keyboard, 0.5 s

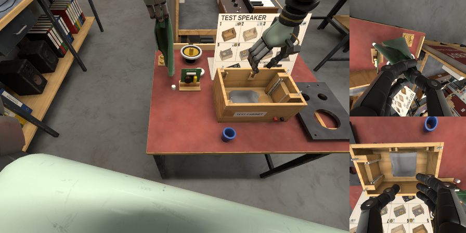R 313 363 443, 0 100 1, -100 0 -7, 36, tips 0 -27 144, 23 26 146, 0 27 146, -23 26 146. L -53 277 616, 11 89 45, -13 -43 89, 0, tips 0 4 144, 23 10 141, 0 -11 149, -23 5 142. Base. Camera 1403, 0 85 53, 100 0 0

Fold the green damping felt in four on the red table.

R> a12 r11 s11 q2 z4 index 0 1 -1 L> a2 r38 w1 i4 e3 j1
